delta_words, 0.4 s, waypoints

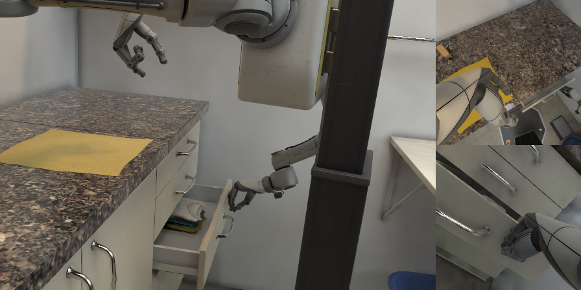R 116 699 1537, -42 91 7, -89 -42 14, 0, tips 17 44 134, 25 55 135, 6 52 135, -11 55 131. L -156 131 1097, 61 77 17, 79 -57 -25, 33, tips 13 -17 134, 16 -84 135, 7 -47 80, -11 -44 71. Base. Camera 742, 2 28 96, 100 -8 0

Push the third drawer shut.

R left 45 away 7 tipaway 0t500503499i499498499m500501499r500501500 L right 0 open 1t500501500i500500500m500500499r500500500 B500500500
